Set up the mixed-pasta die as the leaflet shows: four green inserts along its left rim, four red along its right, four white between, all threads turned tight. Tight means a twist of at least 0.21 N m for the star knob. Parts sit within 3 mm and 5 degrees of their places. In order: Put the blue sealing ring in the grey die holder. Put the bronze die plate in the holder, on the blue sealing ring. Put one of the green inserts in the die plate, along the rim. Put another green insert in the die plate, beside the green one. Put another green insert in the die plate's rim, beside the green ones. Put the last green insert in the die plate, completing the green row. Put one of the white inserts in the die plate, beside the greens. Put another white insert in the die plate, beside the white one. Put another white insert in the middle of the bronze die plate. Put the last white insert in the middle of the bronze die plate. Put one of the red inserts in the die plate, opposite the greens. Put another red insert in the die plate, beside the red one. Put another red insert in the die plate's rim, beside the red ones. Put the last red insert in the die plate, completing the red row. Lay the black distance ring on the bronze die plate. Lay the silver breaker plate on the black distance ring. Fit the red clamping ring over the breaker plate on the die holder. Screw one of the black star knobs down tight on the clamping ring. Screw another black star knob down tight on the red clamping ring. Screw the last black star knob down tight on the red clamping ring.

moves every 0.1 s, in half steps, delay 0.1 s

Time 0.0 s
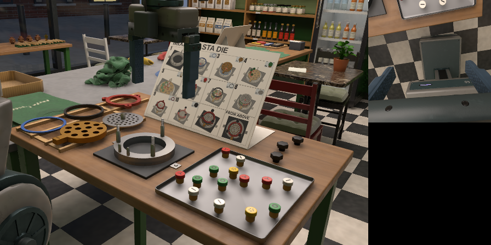C520 R489538389501600499574499432110e453454314

hold
B500500503
B500500510
B500500521
B500500532
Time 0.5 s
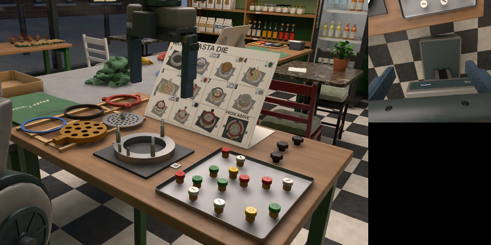C520 R487538390500600500576499434110e452454314

R498500501 B500500542
B500500551
B500500558
B501500564
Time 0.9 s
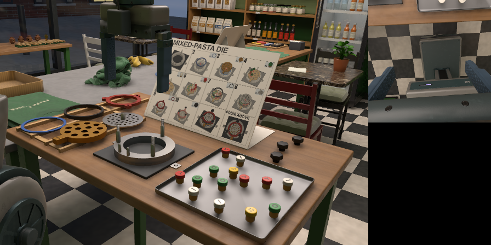C520 R474538396501600500584499446110e451454315

B501500570
B500500575
R498500500 B500500579
B500500581
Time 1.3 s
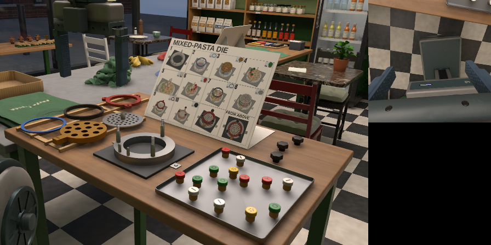C520 R452538400501600500594499466110e448454317

B500500582
B500500581
B501500579
B501500575
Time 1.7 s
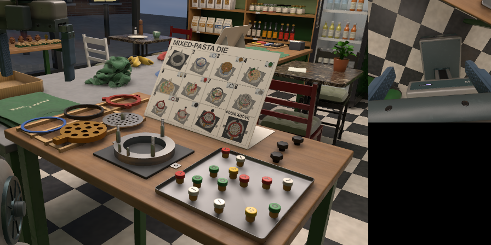C520 R428538400501600500599499490110e444454318

B500500570
B500500564
B500500556
R502500501 B500500548
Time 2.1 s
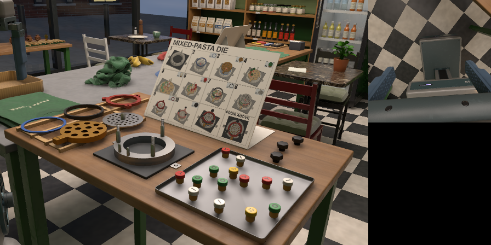C520 R409538396501600500600499509110e441454319

B500500539
B500500530
R502500501 B500500520
B500500509
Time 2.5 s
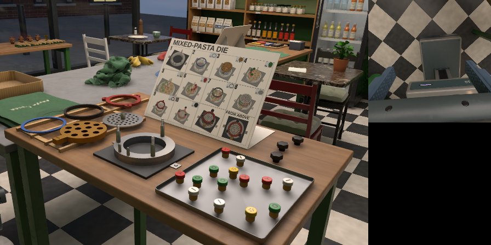C520 R401538393501600500598499519110e439454318

B505500503
B514500502
B527500505
B539500508
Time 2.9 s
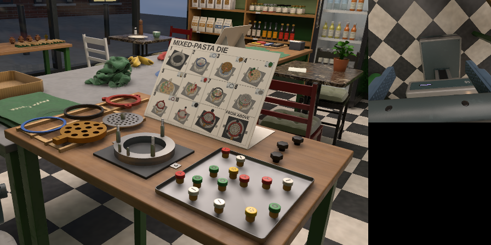C520 R399538398501600500598499520110e438454324

R500500504 B549500511
R501500503 B557501514
B562501516
B563501514
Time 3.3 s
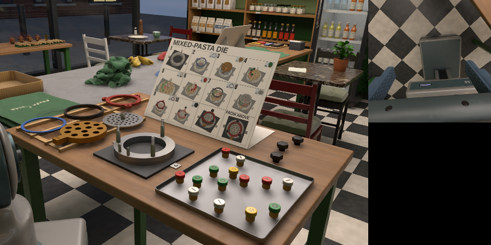C520 R390538419501600500597499524110e432454347

B562501513
B559501513
B553501512
B544500509
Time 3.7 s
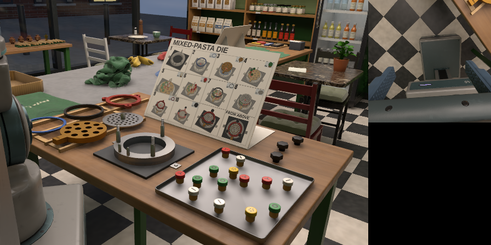C520 R380538443501600500596499527110e425454372

B533500506
B521500504
B509500503
hold
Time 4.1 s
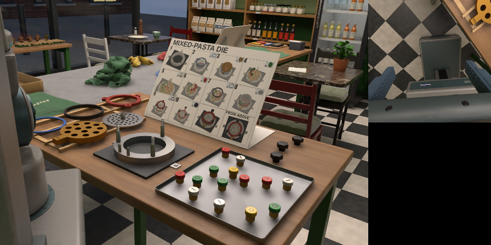C520 R376538452501600500596499529110e422454382

hold
hold
hold
hold
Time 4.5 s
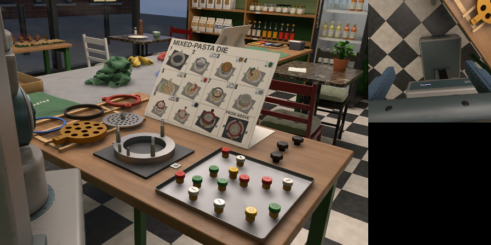C520 R376538451501600500596499529110e422454381

hold
E493500
E473502
E443504
E410506
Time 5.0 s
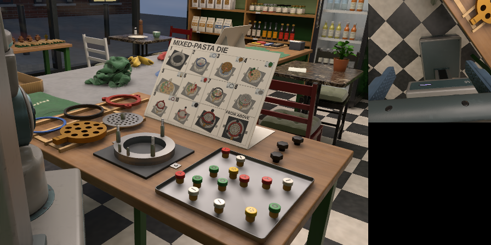C520 R376538451501600500596499529110e422454381

E381507
E361508
E350509
E351509
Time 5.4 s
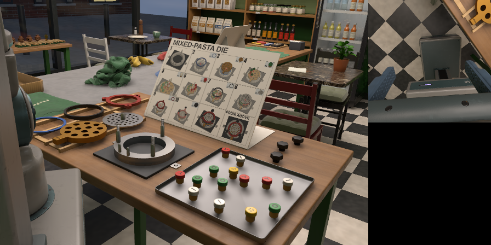C520 R376538451501600500596499529110e422454381

E363509
E386507
E417505
E452503
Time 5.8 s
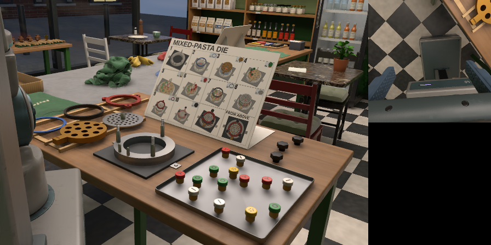C520 R376538451501600500596499529110e422454381

hold
hold
hold
hold
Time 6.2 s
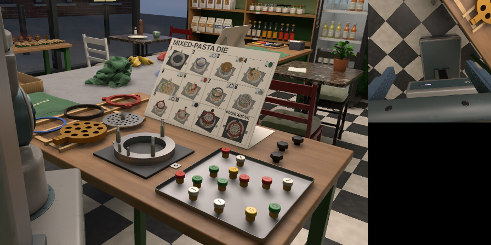C520 R376538451501600500596499529110e422454381

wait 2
R508514514500508500460
R516532530500518500460
R527554549500528500460
R535570564500538500460
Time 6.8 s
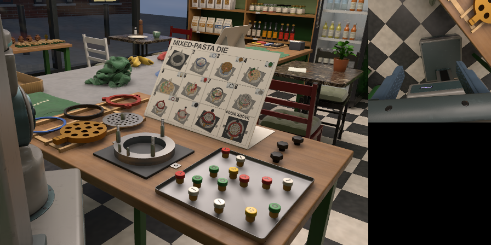C520 R379543456501600500598499520068e419454386

R542580573500544500470
R543584579500546500500
R543586579501548502500
R543586579503548500500
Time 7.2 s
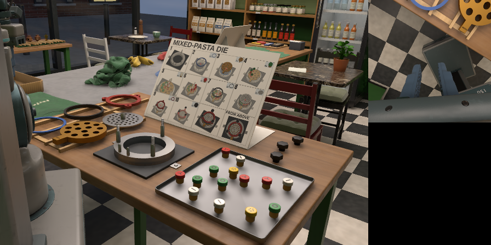C520 R387560472500600499599499487026e410458403

R546586580502546499500
R543584579502546499500
R540580575503544500500
R536572565501540502500
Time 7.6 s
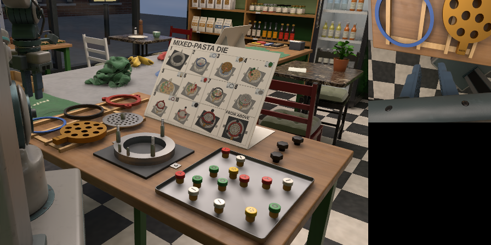C520 R396579489500600499589499454026e404467424

R526558548501528502500
R515542529502516499500
R504520509
R500506503
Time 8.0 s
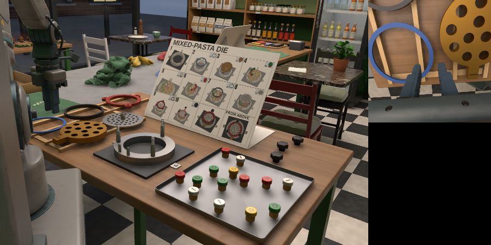C520 R401590497500600499579499438026e402473433

R500500500501500502500
hold
hold
hold
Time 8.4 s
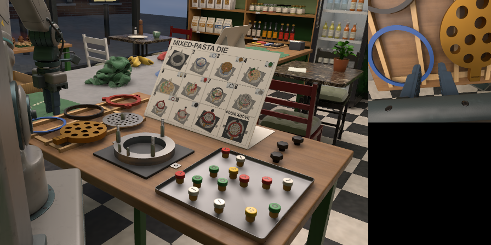C520 R401590497500600500579500438026e402473433

hold
R502516499
R503534498
R505546497
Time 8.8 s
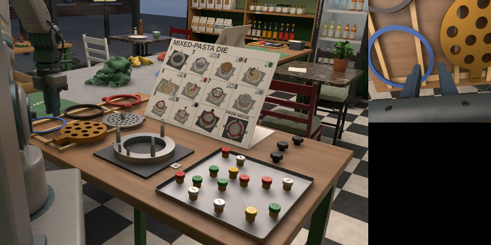C520 R401594497500600500579500438026e402474435

R505550497
R503546498
R500536500
R500518500
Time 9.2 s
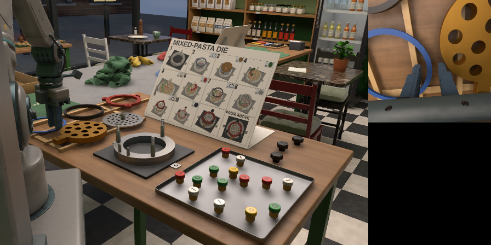C520 R402603497500600500579500438026e401478440

hold
hold
R500500500500500500474
hold
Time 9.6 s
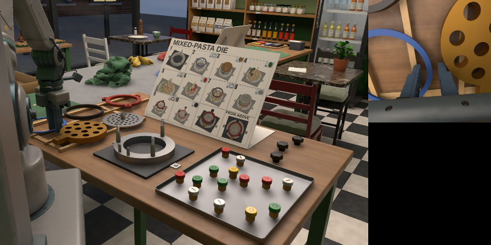C520 R402604497500600500579500438018e401479441

hold
hold
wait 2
R508478497
R520458491
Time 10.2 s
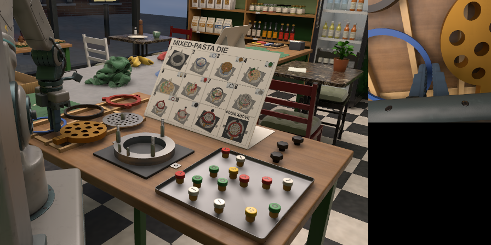C520 R402604497500600500579500439008e402478439

R547452477
R577458463
R597462454
R607466450
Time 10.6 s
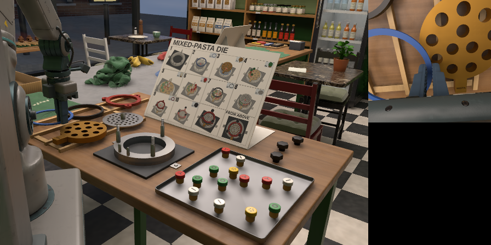C520 R415594491500600500579501439008e410470431

R609468446
R609468446499500498500
R610468448
R610472448
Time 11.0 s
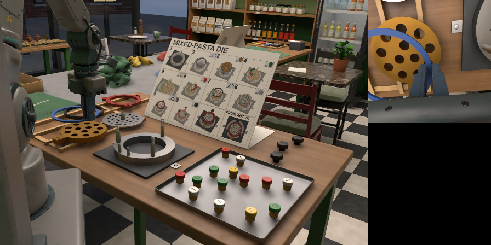C520 R438587480500600500579500438008e421464422

R610478448
R610482445
R611488446
R611492446
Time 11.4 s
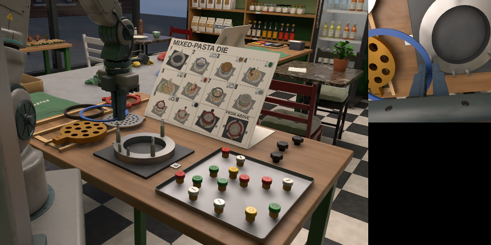C520 R462582468500600500579500439008e430461416

R604496449
R593498455
R566506469
R537514484
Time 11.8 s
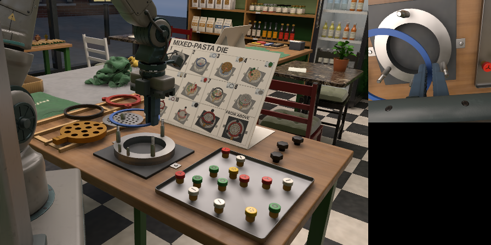C520 R483581458499600500579500438008e437462416

R514512492
R503504498
hold
hold
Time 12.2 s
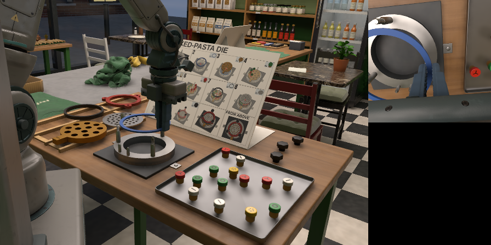C520 R486583456500600500579500438008e439463417

hold
hold
R498514504
R496530508
R496542505
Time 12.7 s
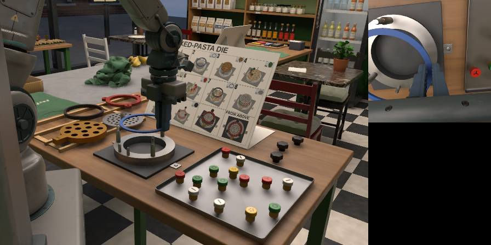C520 R486585457500600500579500438008e440464419

R498544501
R500544500502500499500
R500540500
R499534498
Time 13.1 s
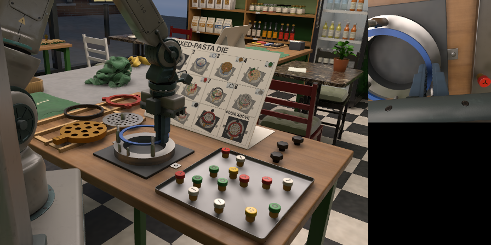C520 R486595457500600500579500438008e443468425

R498526497
R499514498
hold
hold
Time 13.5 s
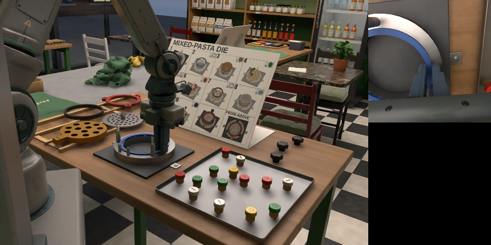C520 R486599457500600500579500438008e445469427

R500502500500500500512
hold
hold
hold
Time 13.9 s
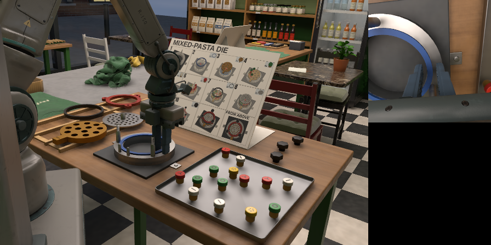C520 R486599457500600500579500438020e445470427

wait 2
R500478500
R500452500
R497428500
R490422502
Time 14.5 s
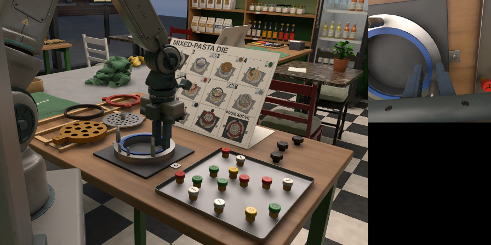C520 R485593457500600500579500438020e441465421

R467442509
R437468515498500501509
R407490521
R389500526
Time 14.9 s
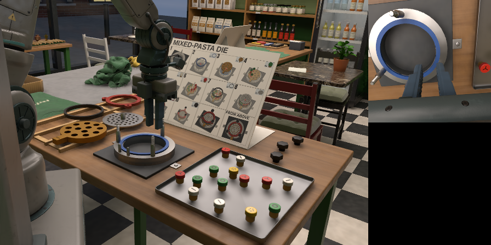C520 R476582459500600500579500438029e432461414

R379504526
R377506527
R380510528
R380514528
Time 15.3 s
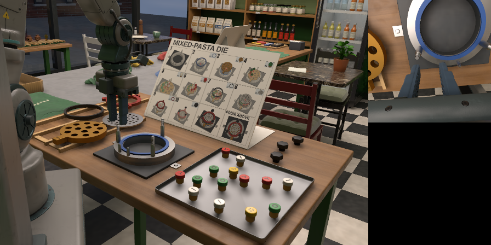C520 R450583465500600500579500438029e424460412

R382522526
R383528525
R390530524
R400530521
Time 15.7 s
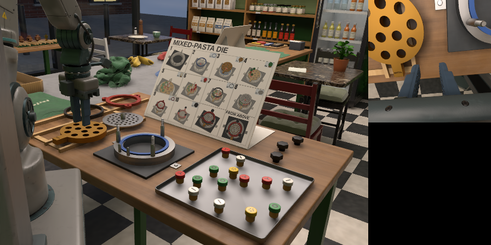C520 R425588470501600500579499438029e415462417

R428528516
R460524509
R483514504
hold
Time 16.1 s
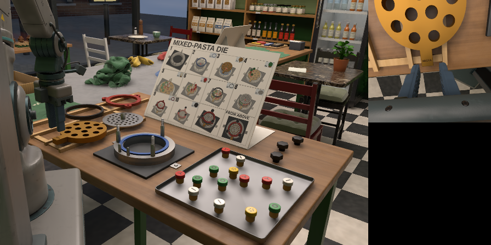C520 R411594473500600500579499438029e409465422

R500500500
hold
R500504500
R502524499
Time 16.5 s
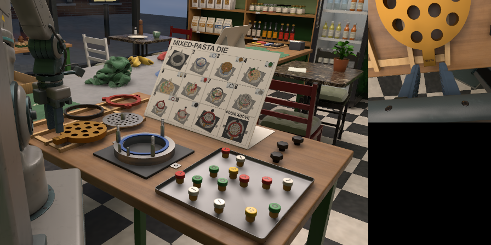C520 R411594473500600500579500438029e410465422

R503544500500498500500
R503552500
R503546500
R502528499
